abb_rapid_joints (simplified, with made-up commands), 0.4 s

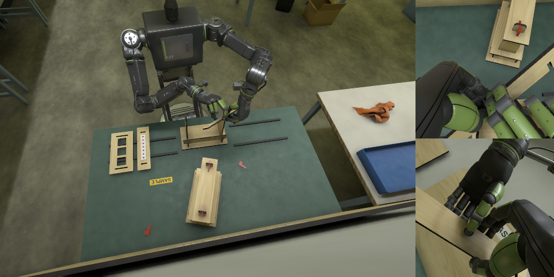R joints 51 6 -50 110 -3 -59 19, 559 91 323, 80 18 -58, 39 57 73, 36, tips 15 21 124, 24 72 126, 6 71 126, -10 43 56, -22 42 51. L joints 87 33 -58 78 85 -94 66, 556 123 317, -34 -53 -78, -88 -12 46, 0, tips 16 -38 124, 21 -55 125, 4 -52 125, -12 -51 121, -28 -50 109. Torso joints 440. Base. Camera 987 -120 1050, -42 16 -89, 28 96 4
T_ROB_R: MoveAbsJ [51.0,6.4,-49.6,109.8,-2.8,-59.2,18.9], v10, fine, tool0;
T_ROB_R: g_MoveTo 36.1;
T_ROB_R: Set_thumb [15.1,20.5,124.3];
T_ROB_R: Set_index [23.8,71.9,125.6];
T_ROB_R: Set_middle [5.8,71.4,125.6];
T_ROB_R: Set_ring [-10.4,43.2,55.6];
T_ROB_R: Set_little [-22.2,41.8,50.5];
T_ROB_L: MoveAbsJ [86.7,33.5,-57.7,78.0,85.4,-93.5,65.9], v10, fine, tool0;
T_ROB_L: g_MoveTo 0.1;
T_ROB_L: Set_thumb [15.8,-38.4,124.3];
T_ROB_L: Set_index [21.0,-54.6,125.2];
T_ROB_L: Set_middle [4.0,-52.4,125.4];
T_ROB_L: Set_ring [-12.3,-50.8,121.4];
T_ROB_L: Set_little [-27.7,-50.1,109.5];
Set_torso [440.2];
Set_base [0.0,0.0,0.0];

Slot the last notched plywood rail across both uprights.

T_ROB_R: MoveAbsJ [51.0,6.4,-49.6,109.9,-2.8,-59.2,18.9], v10, fine, tool0;
T_ROB_R: g_MoveTo 48.5;
T_ROB_R: Set_thumb [14.9,13.2,124.5];
T_ROB_R: Set_index [23.8,79.0,125.6];
T_ROB_R: Set_middle [5.8,79.0,125.9];
T_ROB_R: Set_ring [-10.6,42.4,57.5];
T_ROB_R: Set_little [-21.5,40.8,52.5];
T_ROB_L: g_MoveTo 0.0;
T_ROB_L: Set_thumb [18.4,-64.0,112.9];
T_ROB_L: Set_index [20.0,-41.8,119.5];
T_ROB_L: Set_middle [4.4,-45.3,121.7];
T_ROB_L: Set_ring [-12.1,-48.8,120.4];
T_ROB_L: Set_little [-28.0,-50.4,109.4];
Set_base [0.1,-0.1,0.0];
